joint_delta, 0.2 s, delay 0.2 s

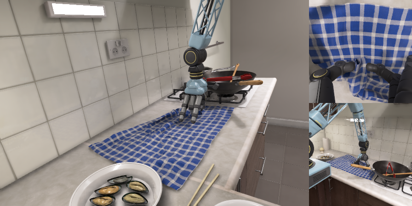R joints 12 42 2 114 -3 23 -95, 640 -116 18, 0 -1 -100, 6 100 0, 27, tips 0 -26 158, 30 125 157, 0 24 160, -30 124 158. Torso joints 637. Camera 310 746 390, 53 -79 -31, -84 -52 -12

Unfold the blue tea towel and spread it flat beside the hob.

R501497500501500502499489t500504500i500499501m500492500r500500500
